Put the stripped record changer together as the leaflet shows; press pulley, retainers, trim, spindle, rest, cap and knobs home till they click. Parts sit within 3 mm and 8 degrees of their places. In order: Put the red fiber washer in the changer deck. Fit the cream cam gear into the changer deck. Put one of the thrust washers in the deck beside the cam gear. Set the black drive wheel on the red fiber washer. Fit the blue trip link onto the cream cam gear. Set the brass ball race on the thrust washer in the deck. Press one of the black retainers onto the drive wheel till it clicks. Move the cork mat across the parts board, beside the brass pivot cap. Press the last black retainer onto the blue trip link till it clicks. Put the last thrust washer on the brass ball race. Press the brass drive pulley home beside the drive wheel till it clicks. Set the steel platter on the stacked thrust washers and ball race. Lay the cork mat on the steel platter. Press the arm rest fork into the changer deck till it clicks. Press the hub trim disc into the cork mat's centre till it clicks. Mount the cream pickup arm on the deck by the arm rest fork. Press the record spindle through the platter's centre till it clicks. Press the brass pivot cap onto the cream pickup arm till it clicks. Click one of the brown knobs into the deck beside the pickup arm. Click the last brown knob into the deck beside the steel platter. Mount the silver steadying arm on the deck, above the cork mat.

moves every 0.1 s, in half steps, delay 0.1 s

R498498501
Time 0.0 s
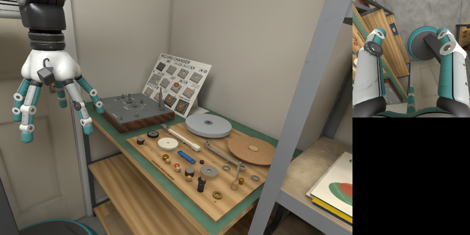C525 R435558354501600501414500551158t500410647i585472647m553573647r447573647l415472647e414397367

B499498500
B497491500
B495482500
B492474500
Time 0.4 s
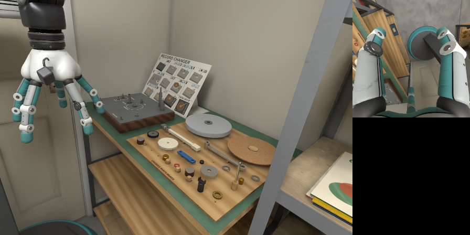C525 R436558352501600501414501551158t500410647i585472647m553573647r447573647l415472647e416397364

B490467500
R503502498 B488461501
B487456501
B486453500
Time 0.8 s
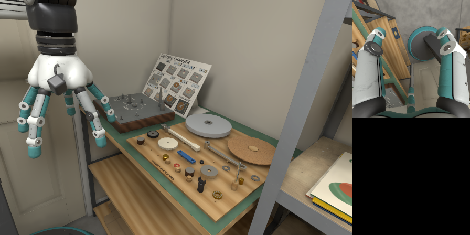C525 R448558339501600501414500550158t500410647i585472647m553573647r447573647l415472647e428397352

B486453500
B486454501
B487456501
B488459500
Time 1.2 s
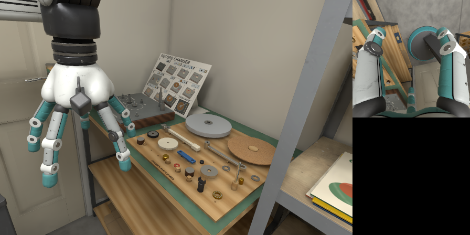C525 R464559322501600501414500550158t500410647i585472647m553573647r447573647l415472647e442397337

B489465500
B491472500
B494480500
B497489500
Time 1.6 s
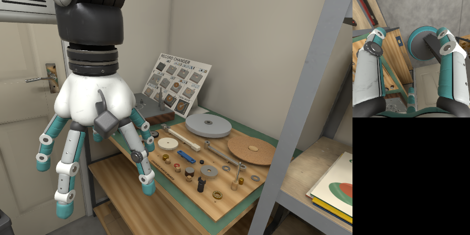C525 R472559314501600501414500550158t500410647i585472647m553573647r447573647l415472647e451397327

hold
hold
R500498503
hold
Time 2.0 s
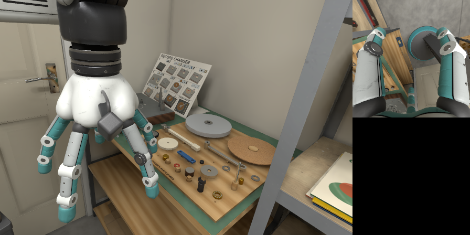C525 R472558314501600501414500550158t500410647i585472647m553573647r447573647l415472647e451397327

hold
hold
hold
hold
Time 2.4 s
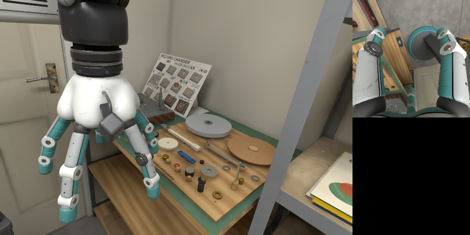C525 R472558314501600501414500550158t500410647i585472647m553573647r447573647l415472647e451397327

hold
R498498501e493500505
Re485502510
Re478504513
R500496503e473506517
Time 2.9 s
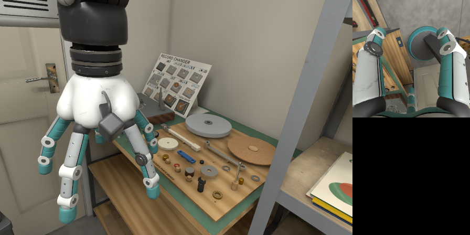C525 R472558314501600501414500550158t500410647i585472647m553573647r447573647l415472647e449398328

Re469508519
R498498501502500499500e468512520
Re468514518
Re471514518
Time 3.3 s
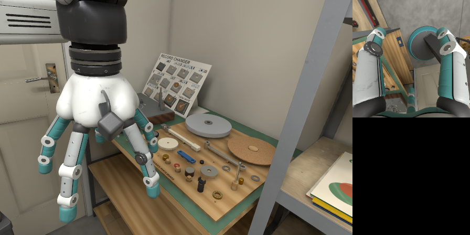C525 R472558314501600502414500550158t500410647i585472647m553573647r447573647l415472647e442400332

R500500500e476514517
Re482512513
hold
R500500503
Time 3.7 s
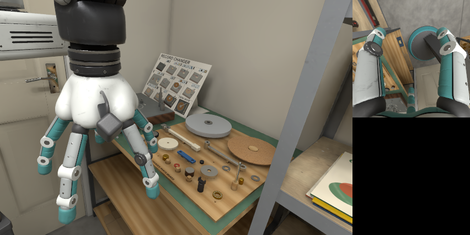C525 R472558314501600502414500550158t500410647i585472647m553573647r447573647l415472647e438402335

hold
hold
hold
hold
R500506500e497510502
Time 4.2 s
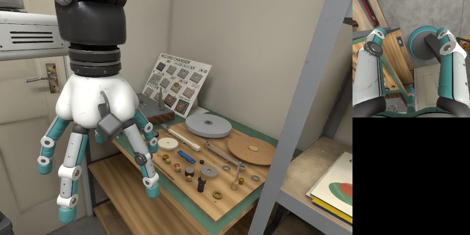C525 R472558314501600502414500550158t500410647i585472647m553573647r447573647l415472647e438402335

R500518500e497520502
R498530501e498532501
R500540503e502540499
R500550503e507548495
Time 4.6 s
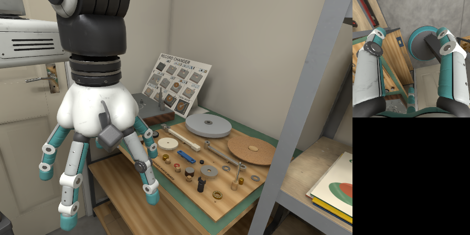C525 R472565314501600502414500550158t500410647i585472647m553573647r447573647l415472647e438408335

R500552500e508548494
R500546500e503544498
R500540500e498542501
R500542503e500544500
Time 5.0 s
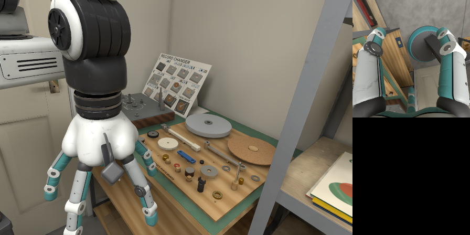C525 R472574314501600502414500550158t500410647i585472647m553573647r447573647l415472647e439418334

R500540503e500542500
R500540500e500540500
R500540500e500542500
R498542501e500542500
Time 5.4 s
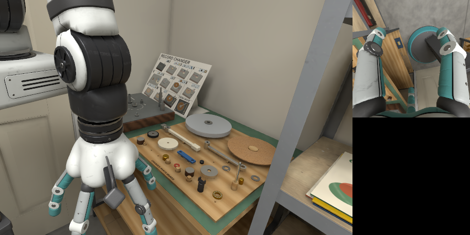C525 R472583314501600502414500550158t500410647i585472647m553573647r447573647l415472647e439427334

R500540503e500542500
R500538503e498540501
R500540500e498540501
R500542500e500542500
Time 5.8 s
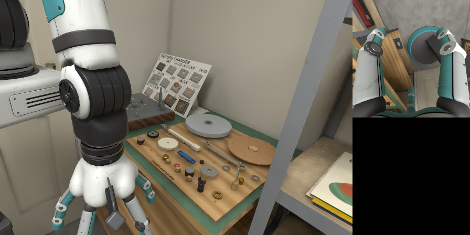C525 R472592314501600502414500550158t500410647i585472647m553573647r447573647l415472647e439436334

R500540500e500542500
R500538503e497540502
R498530501e490536507
R498518501e490526507
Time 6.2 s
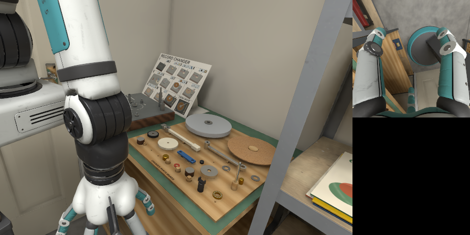C525 R472601314501600502414500550158t500410647i585472647m553573647r447573647l415472647e439445335

Re495510503
hold
hold
hold
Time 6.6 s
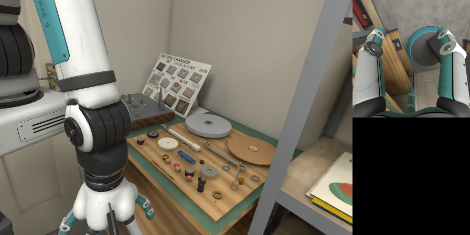C525 R472602314501600502414500550158t500410647i585472647m553573647r447573647l415472647e438446335

hold
hold
Ri505498498l495498498
Ri514496493l486496493
Ri518494490l482494490
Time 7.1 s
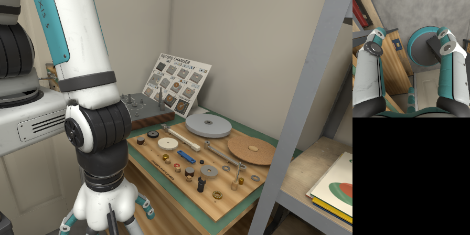C525 R472602314501600502414500550158t500410647i594470643m553573647r447573647l406470643e438446335

Ri520494486l480494486
Ri515495489l485495489
Ri510497492l490497492
hold
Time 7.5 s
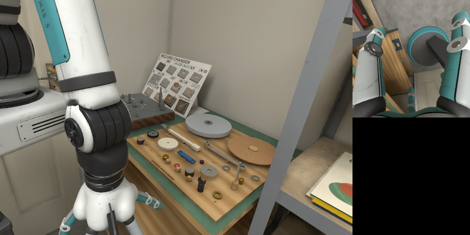C525 R472602314501600502414500550158t500410647i611464631m553573647r447573647l389464631e438446335

hold
R502492506500494500500t500502500m499498500r501498500
R504484509500486500500t500505500m497496500r503496500
R508480519499472498500t500508500m495493500r505493500
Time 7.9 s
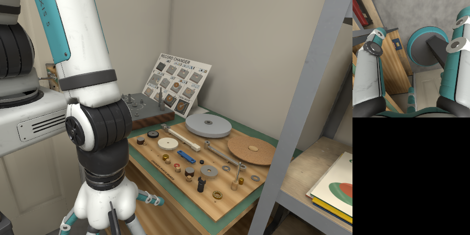C525 R473600315501600502411500546158t500412647i613464629m551571647r449571647l387464629e437445337

R511482526499458498500t500510500m494492500r506492500
R514486534499446498500t500510500m494492500r506492500
R517488537499442498500t500508500m494492500r506492500
R516492540500440500500t500506500m494491500r506491500
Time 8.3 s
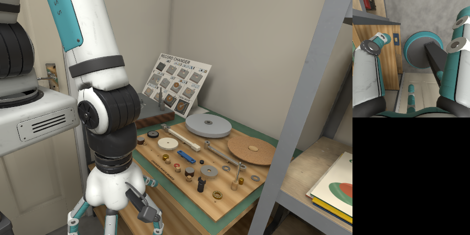C525 R475597321502600501401502511134t500425647i613464629m544561647r456561647l387464629e435443341

R518492539502438499500t500505500m494491500r506491500
R517494537500438497500t500506500m494491500r506491500
R517496537500440497500t500507500m493491500r507491500
R518498539499440498500t500508500m493491500r507491500
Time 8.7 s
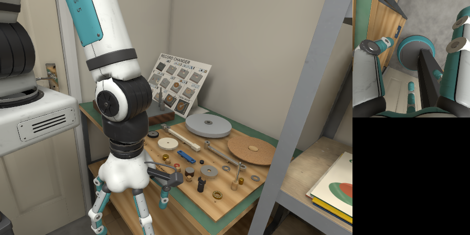C525 R479596329502600502406502465111t500432647i613464629m537550647r463550647l387464629e435443345

R518496539499440498500t500508500m493491500r507491500
R517496537500440497500t500508500m493491500r507491500
R517498537500438497500t500508500m493491500r507491500
R517500537499438498500t500508500m493491500r507491500
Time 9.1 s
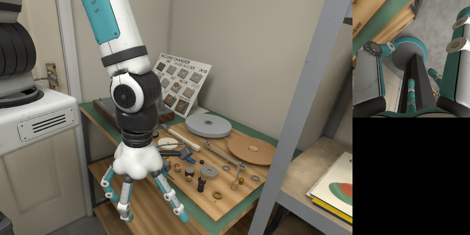C525 R483596338502600502431503427087t500442647i613464629m528539647r472539647l387464629e437443349

R516500540499440498500t500509500m493490500r507490500
R516498540500440497500t500510500m493490500r507490500
R517498537500440497500t500511500m493490500r507490500
R517500537499440498500t500511499m493490499r507490499
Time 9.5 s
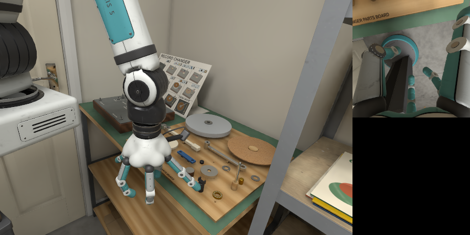C525 R486596346503600502470503405060t500454647i613464629m520528647r480528647l387464629e438443353

R517500537498438497500t500511499m493490499r507490499
R517498537498438497500t500511500m493490500r507490500
R517498537499440498500t500511500m494491500r506491500
R517500537499440498500t500511500m497496500r503496500
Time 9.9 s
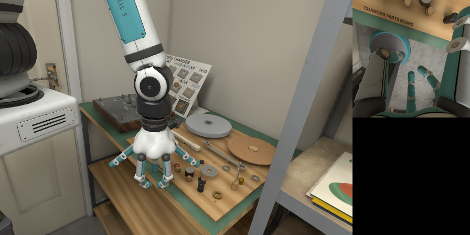C525 R490596354504600502516501401033t500468647i613464629m512517647r488517647l387464629e440443356

R517502537499440498500t500511500m497497499r503497499
R515500538499438498500t500511500
R515500538499438498500t500503498m497496498r503496498
R517500537499440498500t500510494i497501502m493490494r507489494l503501502
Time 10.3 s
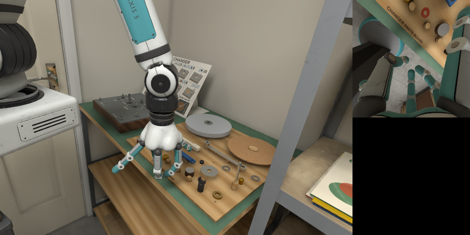C525 R494596362504600502558499419019t500480646i613464629m510514646r491514646l387464629e442444360

R517502537499440498500t500502500i500500499m500500501r500500501l500500499
R517502537498438497500t500503499i500499500m499499499r501499499l500500499
R517502537498438497500t500509496i497501503m495494496r505495496l503501503
R517502537499440498500t500497502i501500499m502503501r498503501l498499499
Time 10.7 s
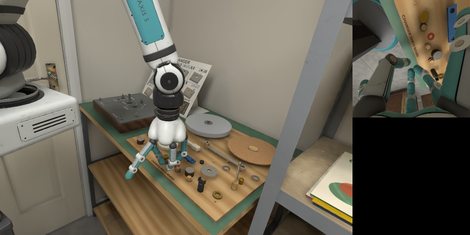C525 R497597370505600502588497453009t500486643i612463630m507509644r493509644l389464630e444446363

R517502537499440498500t500496503m502503502r498503502
R515502538498440497500t500501500i501500499m498499499r502499499l502500502
R517504537498438497500t500511493i498500501m493492494r507492494l505502505
R517506537499438498500t500510494i496501504m494492495r506492495l507502506
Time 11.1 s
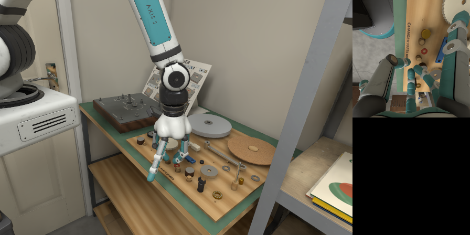C525 R501598379505600502600495497005t500489642i607465634m507508643r493508643l390464632e447447367

R515508536499440498500t500495504i502499498m503505503r497506503l497499497
R514510534498446497500i505498495
R514514530498452497500i506498494m503507504r497507504
R507520517499468498500i506498495
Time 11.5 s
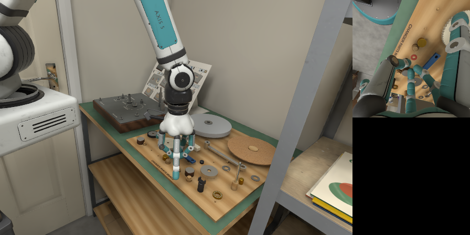C525 R504600386506600502593494537014t500485646i609464632m509512646r491512646l388463630e450450371

R503524508500486500500
R498520501
R499510498
hold
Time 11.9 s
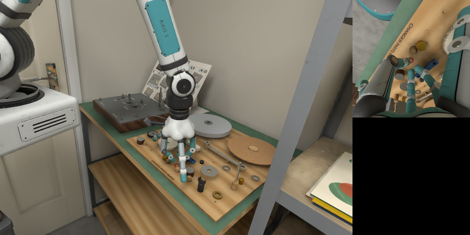C525 R505604387505600503590494543016t500484646i613463629m510513647r490513647l387463629e454453372

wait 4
R497498500
hold
hold
R499498498
hold
R499500498
R499508498
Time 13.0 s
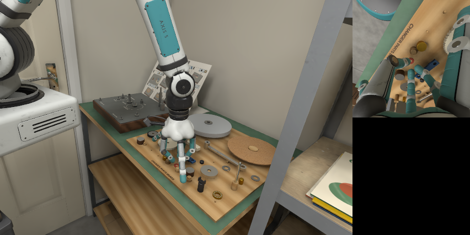C525 R505604387505600503590494543016t500484646i613463629m510513647r490513647l387463629e454453372

R500516497
R500518497
R500516500
R500514500
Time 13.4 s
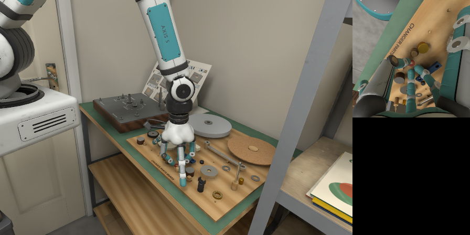C525 R505608387505600503590494543016t500484646i613463629m510513647r490513647l387463629e457455373

R499510498
R499510498t500499501
R500512500t500498501
Rt500497502
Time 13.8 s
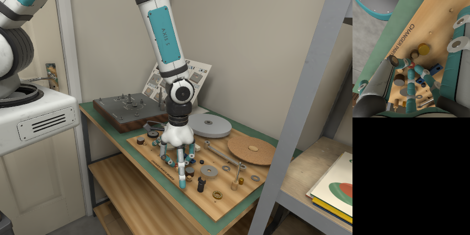C525 R505609387505600503590494543015t500485645i613463629m510513647r490513647l387463629e457456373

Rm500501500
hold
Rt500496503
Rt500498502m499499500r501498500
Rt500502502m497496500r503496500
Rt500503501
Rt500503501m497496500r503495500
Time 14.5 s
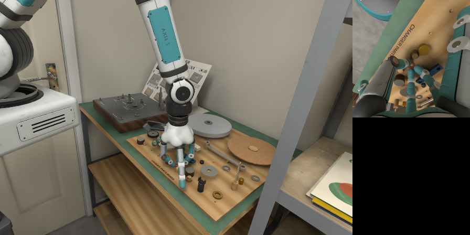C525 R505609387505600502590494543010t500488646i613463629m508511647r492511647l387463629e457456373

Rt500504501m497495500r503495500
Rt500503501m496496500r504496500
Rt500498501m496495502r505495502
Rt500502499m497498498r503498498l501500501
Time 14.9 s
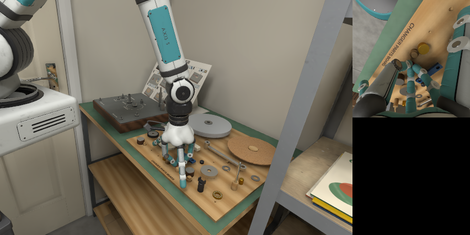C525 R506608387506600503590493543002t500489648i613463629m506505649r494505649l387463629e457455373

R496516498500500500500t500506496i497501502m496497495r504497495l504501503
Rt500511494i494502505m494496493r506496493l506502505
Ri494502505r506494494l506502505
Rt500508495i494502505l506502505
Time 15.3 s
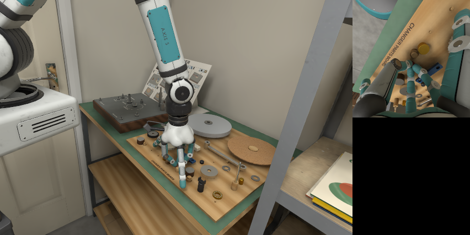C525 R505609387507600503590493543004t500491646i608465633m507508647r493508647l392465633e457455373

Ri494502505l506502505
Ri494502505l506502505
Ri494502504l506502504
R497512500i494502504l506502504
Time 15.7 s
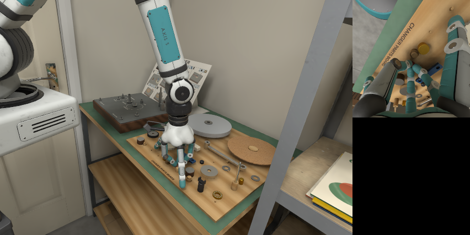C525 R505609387507600503590493543004t500491646i602467638m507508647r493508647l399467639e457455373

R497504500i494502504l506502504
R497494500i493502504l506502504
R495474503
R493452510i496502502l502501501
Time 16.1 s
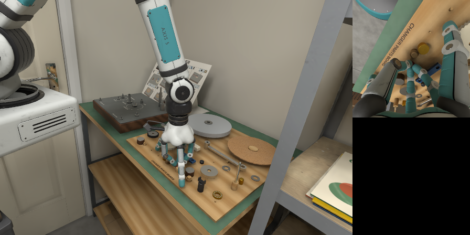C525 R505607387506600503590493543004t500491646i594469643m506508647r493507647l406469643e455454373

R481436528500502500500i496502502
R468430552
R458436572500504500500i497501501l501501500
R452448581
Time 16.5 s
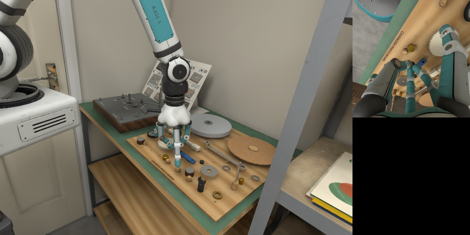C525 R498592400507600502591493541004t500491646i589471645m506508647r493507647l407470644e442446374

R448458586501504502500l502501501
R448466589501504502500l503501501
R447474591501504502500
R447478594501504502500
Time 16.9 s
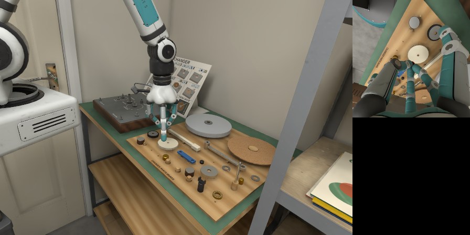C525 R486585419506600502592493538004t500491646i589471645m506508647r493507647l411471645e432443379

R446482593501504502500
R446486593503504500500
R447488594503506500500
R446490593501506502500
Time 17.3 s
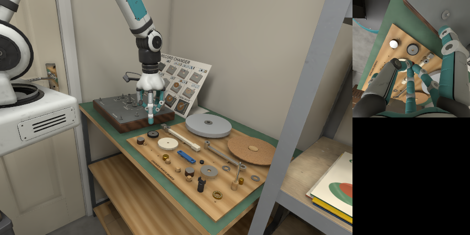C525 R474582439507600502594493534004t500491646i589471645m506508647r493507647l411471645e427443385

R444490594501504502500
R445492595501504502500
R447494594501504502500
R447496594503504500500
